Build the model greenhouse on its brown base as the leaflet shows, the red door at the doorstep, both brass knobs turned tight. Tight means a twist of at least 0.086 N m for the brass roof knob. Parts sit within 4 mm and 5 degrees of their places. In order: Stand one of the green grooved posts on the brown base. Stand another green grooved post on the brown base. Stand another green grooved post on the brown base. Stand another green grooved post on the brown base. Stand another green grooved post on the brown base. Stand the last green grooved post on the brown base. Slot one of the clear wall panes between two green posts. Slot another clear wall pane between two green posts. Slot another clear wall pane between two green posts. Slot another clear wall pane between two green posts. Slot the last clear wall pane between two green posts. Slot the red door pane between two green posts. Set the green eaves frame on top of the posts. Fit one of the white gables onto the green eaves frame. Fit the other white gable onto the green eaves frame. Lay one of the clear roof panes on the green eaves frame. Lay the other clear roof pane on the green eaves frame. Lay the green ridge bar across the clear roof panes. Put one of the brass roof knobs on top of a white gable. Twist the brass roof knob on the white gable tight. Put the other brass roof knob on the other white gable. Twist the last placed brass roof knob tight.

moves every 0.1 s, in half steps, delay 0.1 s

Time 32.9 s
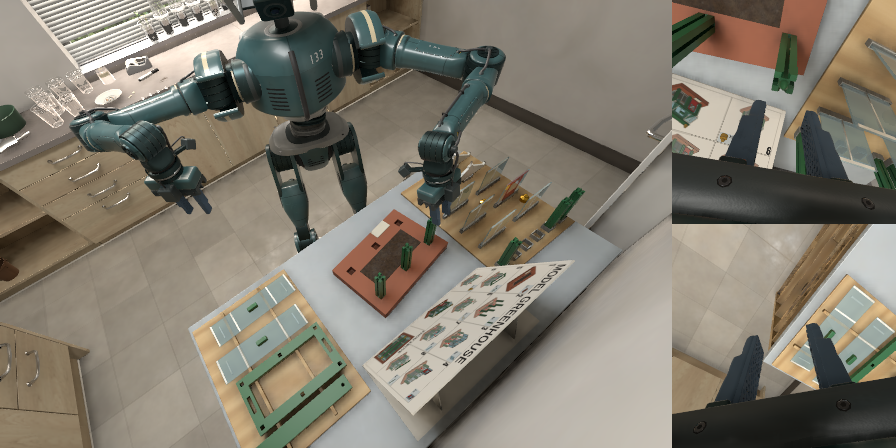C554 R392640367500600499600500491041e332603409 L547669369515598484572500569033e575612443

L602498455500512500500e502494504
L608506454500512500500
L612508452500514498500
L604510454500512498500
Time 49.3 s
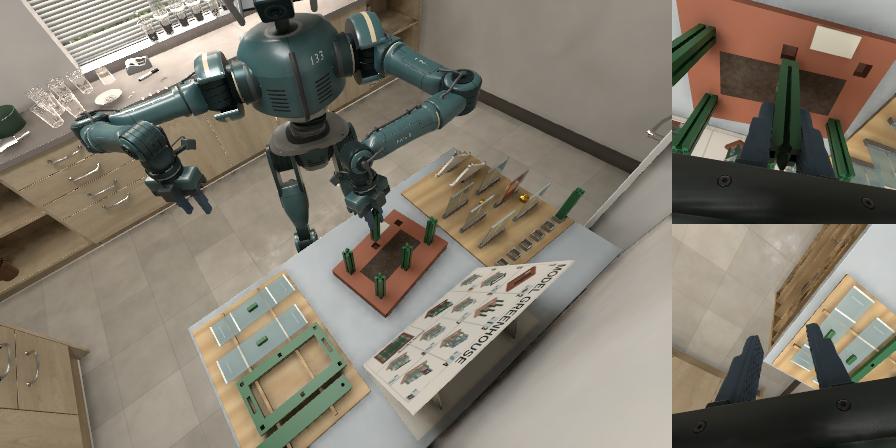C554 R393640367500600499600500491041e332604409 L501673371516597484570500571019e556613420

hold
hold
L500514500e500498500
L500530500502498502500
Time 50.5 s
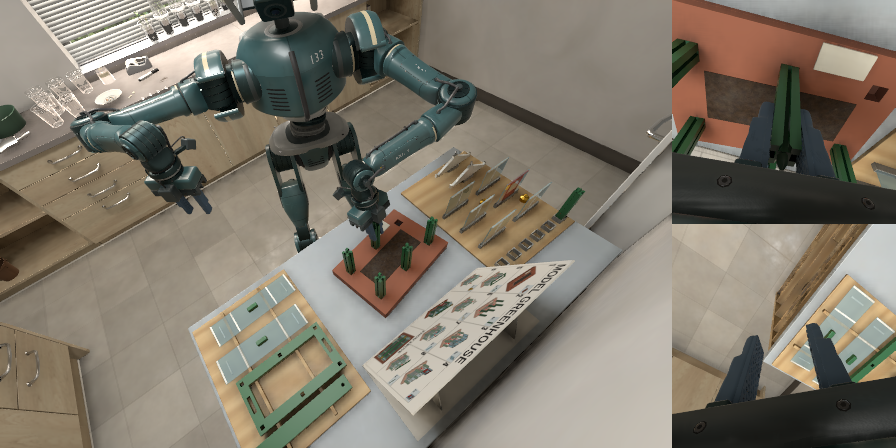C554 R392640367500600499600500491041e332604409 L501687371515598485570500572019e555620420

hold
hold
L500502500500500500514
hold
hold
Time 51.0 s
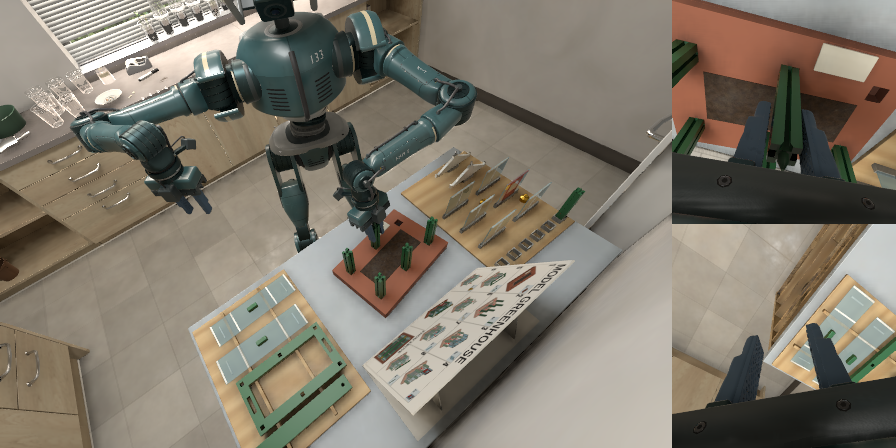C554 R392640367500600499600500491041e332604409 L501687371515598485570500572030e555620420

hold
L500488500
L500470500
L500448500
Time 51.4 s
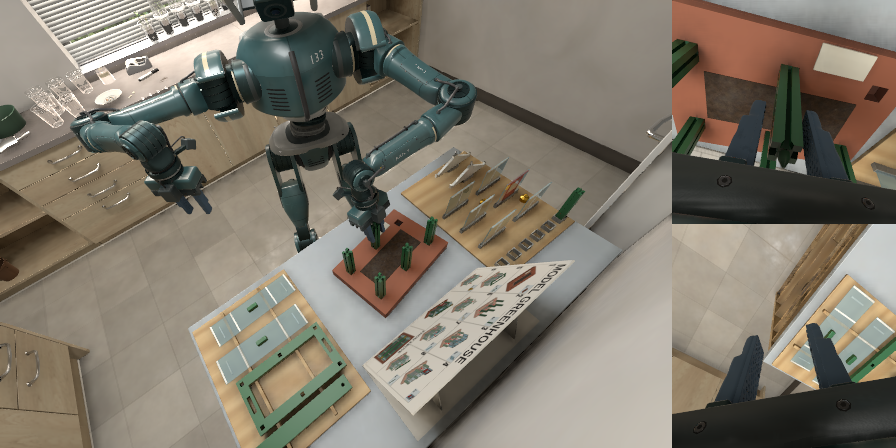C554 R393640367500600499600500491041e332604409 L501684371515598485570500572033e555619420

L500434500
L504434502e506462501
L514444503
L539460505
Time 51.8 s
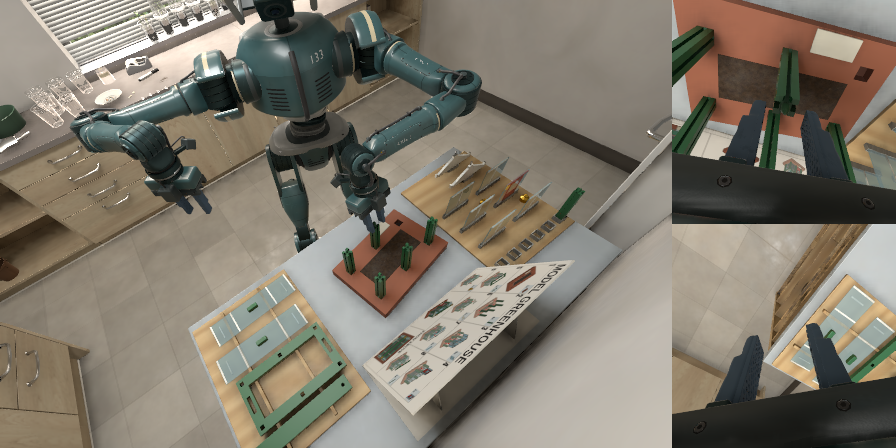C554 R392640367500600499600500491041e332604409 L502672372515598485570500572033e557612420

L569472508498502498500
L593480510498504498500
L610486512498506498500
L616490512498506498500e563492577
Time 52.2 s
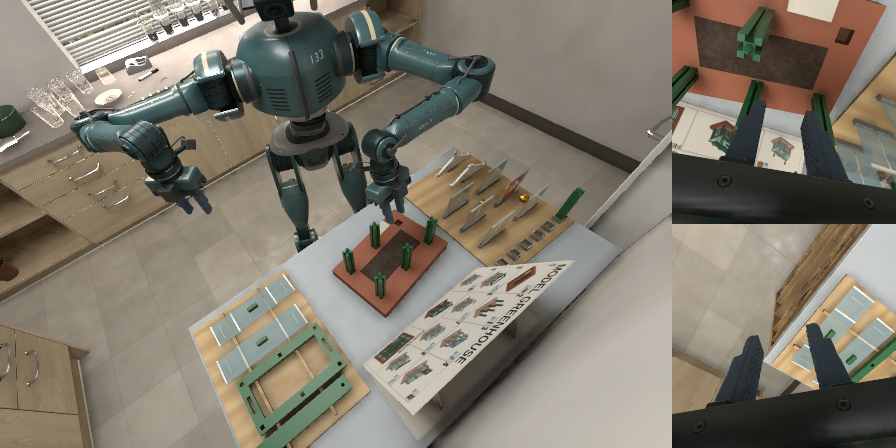C554 R392640367500600499600500491041e332604409 L517667373516597483571500570033e564610428

L618494513498504496500e553490578
L622496513498504496500e547490580
L626498515498504496500
L626498515498506496500
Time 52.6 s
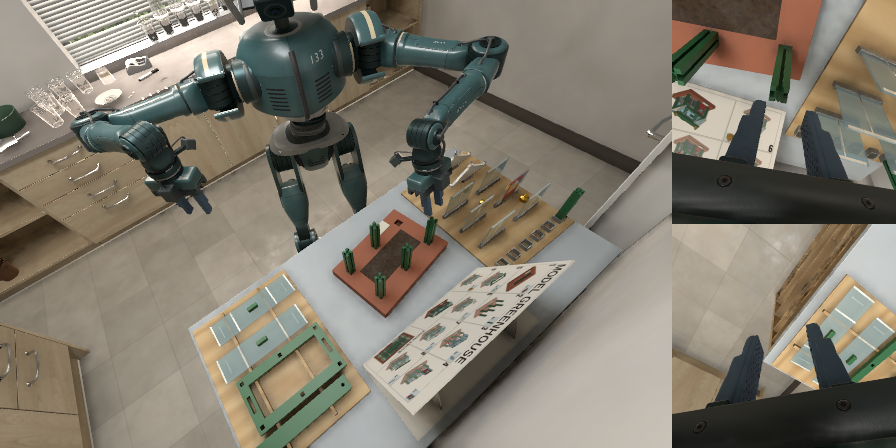C554 R392640367500600499600500491041e332604409 L545666376518597481574500567033e578608448

L624498513498506498500
L626498513498504498500
L628498514496504496500
L624498515496506496500e515498553
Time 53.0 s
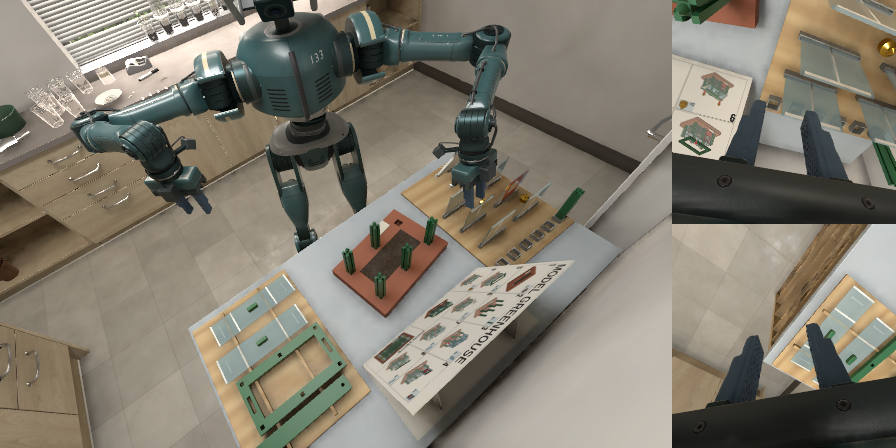C554 R392640367500600499600500491041e332604409 L568666378518596479576500565033e582609460

L624498515498506496500e508498543
L624496513498504496500e505500532
L626498515498504496500e504502524
L624498513496506498500e503500516
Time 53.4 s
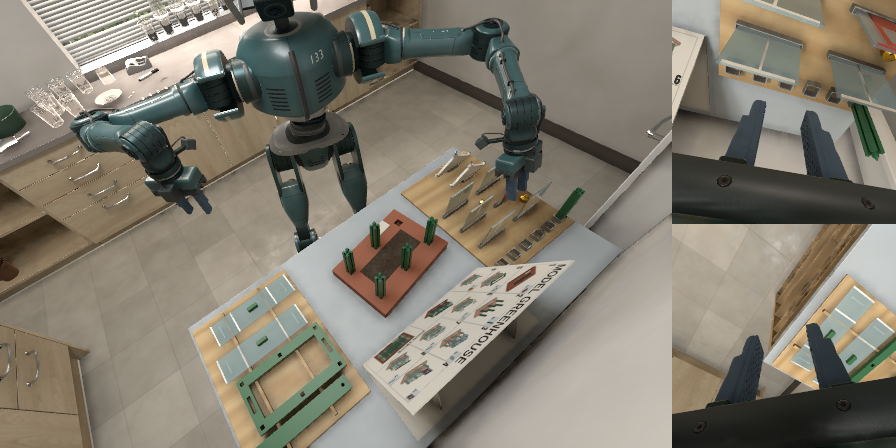C554 R392640367500600499600500491041e332604409 L598665381520595476579500562033e584609470

L620500513496506498500e501500506
L620502513496504496500e499502494
L618506513498504496500
L606512512498506496500
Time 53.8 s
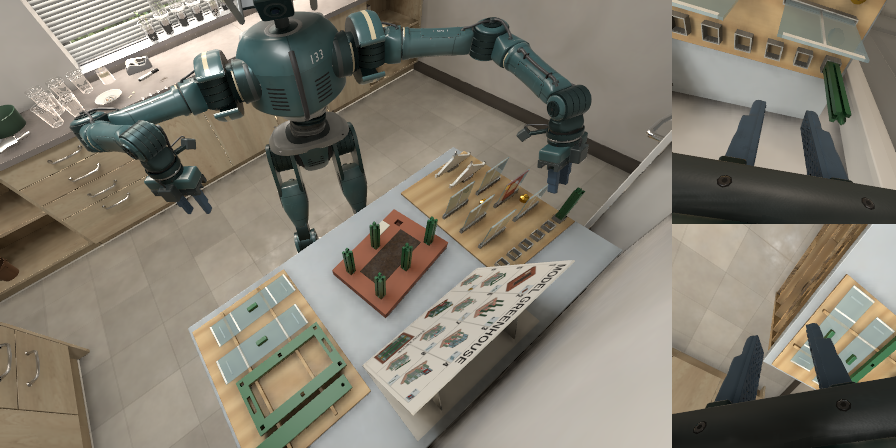C554 R393640367500600499600500491041e332604409 L620665384520594473580500559033e585609470

L591518510
L567524506498502498500
L542528502498502498500
L518522500
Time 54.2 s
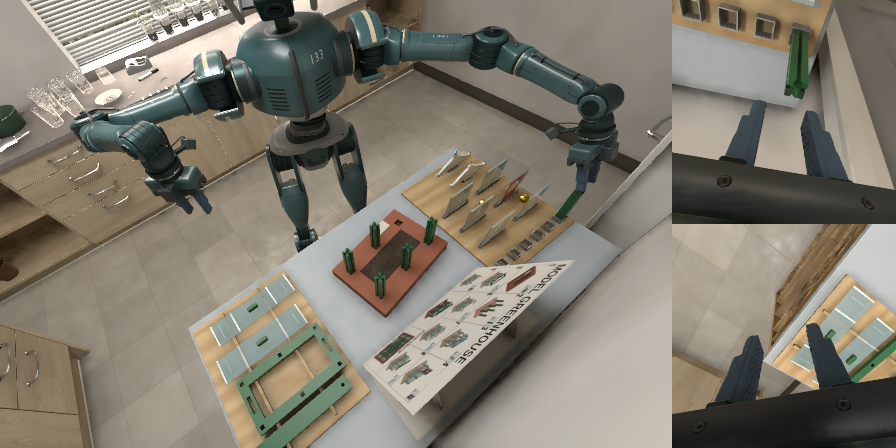C554 R393640367500600499600500491041e332604409 L638670386520594471582500557033e583612462

L506512499
hold
hold
hold
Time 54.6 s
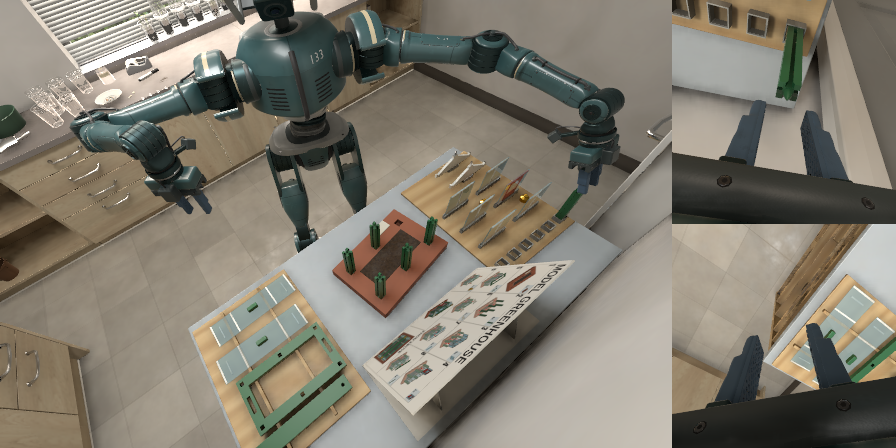C554 R392640367500600499600500491041e332604409 L639672386520593471582500557033e583613462

L500514500
L500528500
L500542500
L500546500
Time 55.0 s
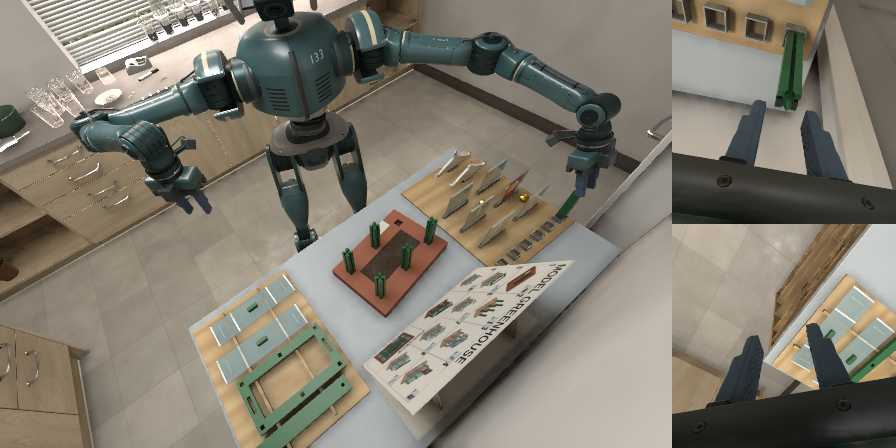C554 R393640367500600499600500491041e332604409 L639677386520593471582500557033e582615461

L500548500
L498546500
L500536500500498498500
L500526500500498498466
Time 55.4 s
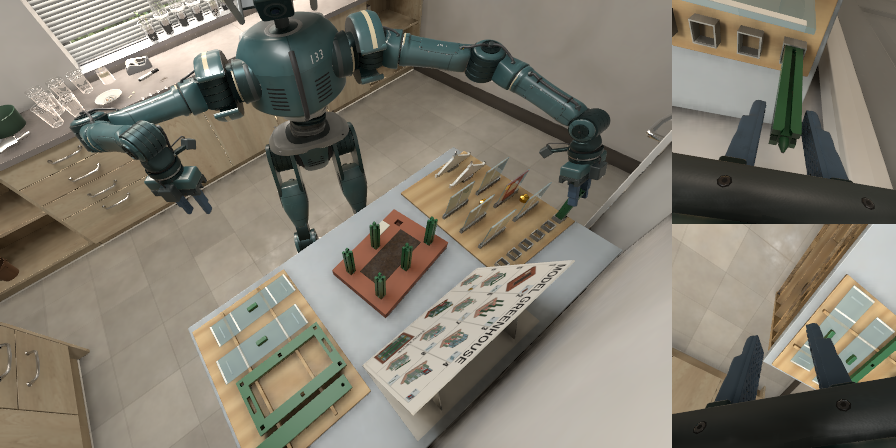C554 R393640367500600499600500491041e332604409 L639686386521593471582500557033e582619459

L500514500
L500506500
hold
hold
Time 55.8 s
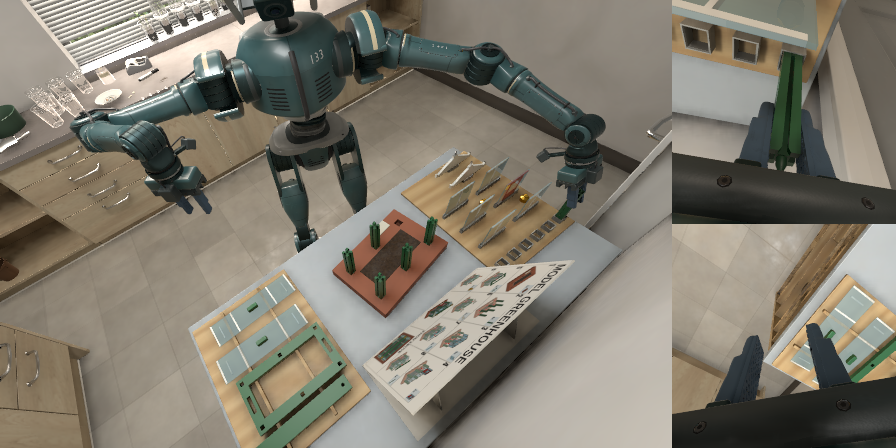C554 R392640367500600499600500491041e332604409 L639688386521593471582499558020e581620459

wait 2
L500482500
L500460500e505474510
L496432500
L490414501
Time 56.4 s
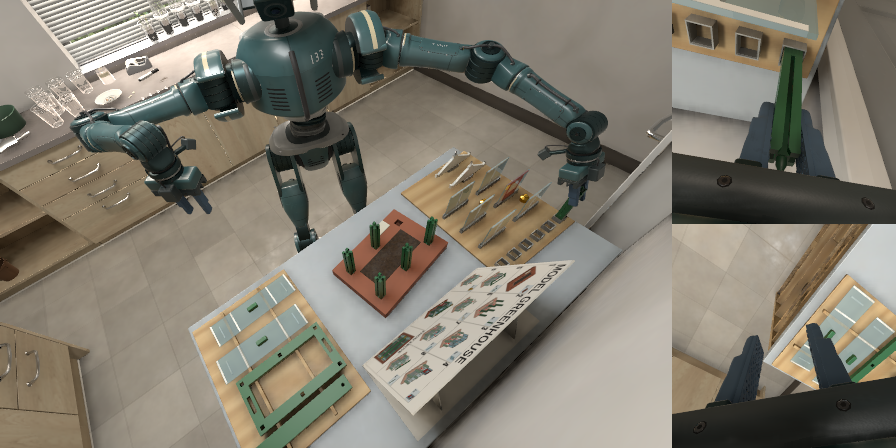C554 R393640367500600499600500491041e332603409 L639683386521593471582499558019e582615461

L478408502
L464408501500498500500
L444416501500496500500
L424428503
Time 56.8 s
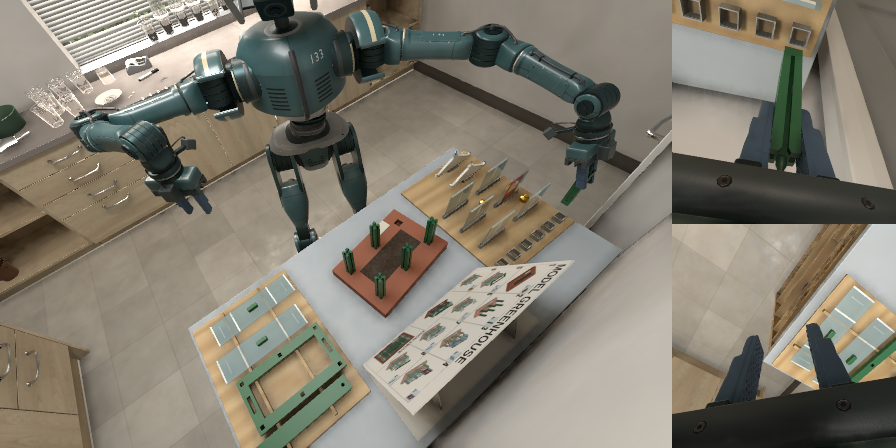C554 R393640367500600499600500491041e332603409 L633663386522593471581499558019e584609469

L406444503500496502500
L392462504500496502500
L382480503502494502500
L376494503502494502500
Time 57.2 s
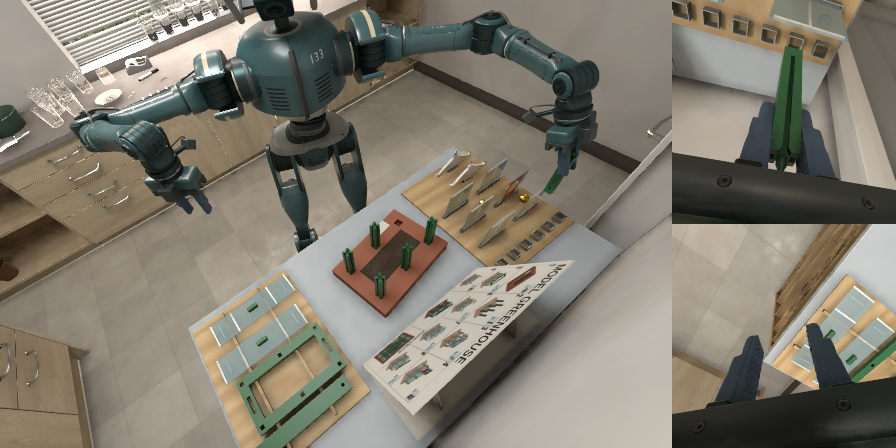C554 R392640367500600499600500491041e332603409 L613653387523593471579499561019e585607477

L376502503500494502500e499496508
L374506503500496502500e500496500
L372506504500496500500e499496488
L372508504500494502500e498496474
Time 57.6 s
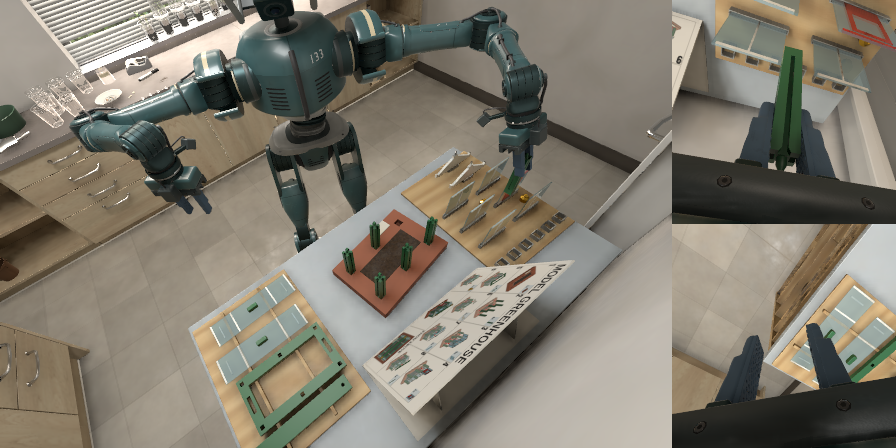C554 R393640367500600499600500491041e332603409 L590652388524593472577499564019e585607478

L374506501500494502500
L374506501502494502500
L374506503
L374508503500496500500
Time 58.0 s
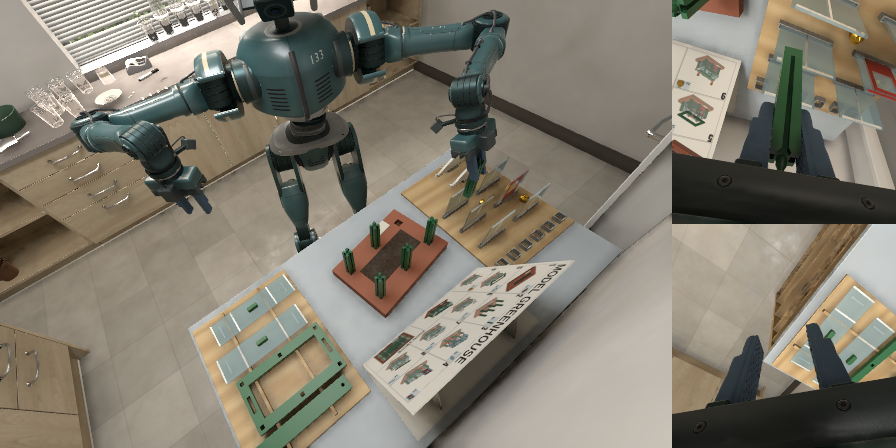C554 R393640367500600499600500491041e332604409 L560654389525593474574499567019e584606467

L378514503500494500500e481490421
L382522503500494502500
L394534502500494502500
L404548503
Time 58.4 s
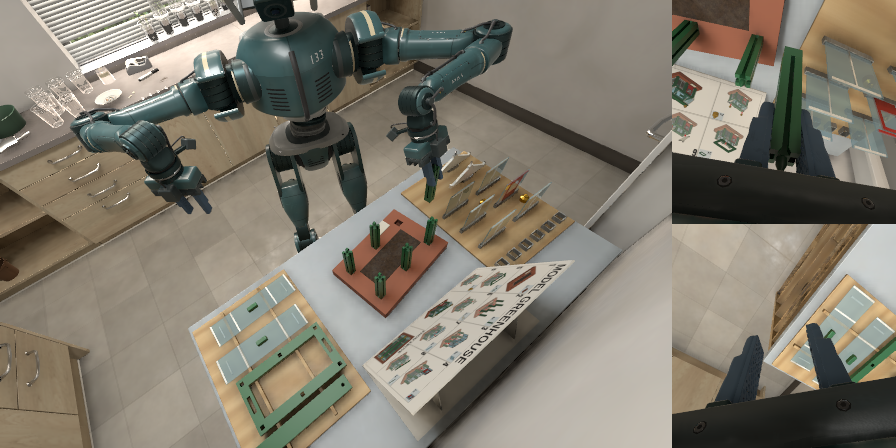C554 R392640367500600499600500491041e332604409 L538656390526593474572500570019e580605454

L426562503500498500500
L450568503500498500500
L474558502
L490542501
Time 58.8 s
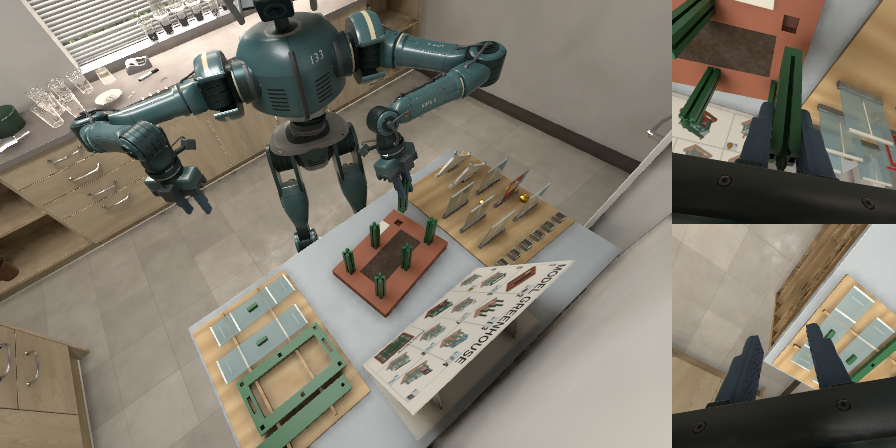C554 R392640367500600499600500491041e332604409 L521670390526593475570500571019e573612439

L498522500
hold
hold
hold
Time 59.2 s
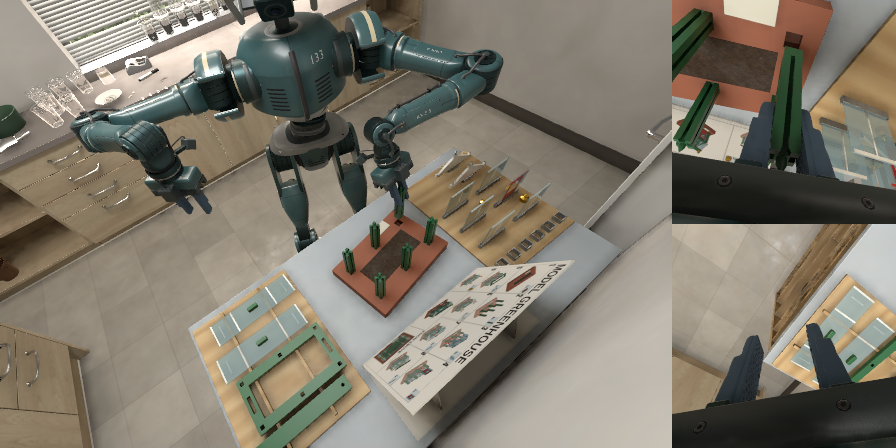C554 R392640367500600499600500491041e332604409 L521674390526593475570500571019e573613439

L500514500
L500530500500500502500e500506500
L500540500
L500538500
L498534500
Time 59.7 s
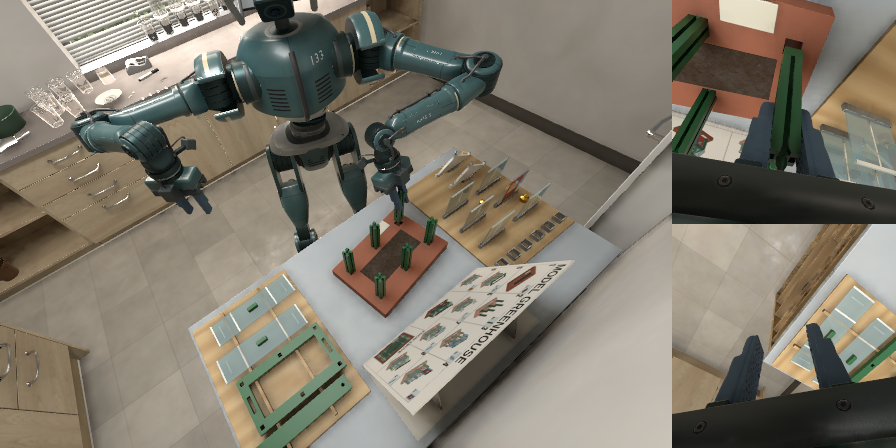C554 R392640367500600499600500491041e332604409 L521679390525594475570500571019e573615439

L498528500
L498524500
L500522500
L500514500
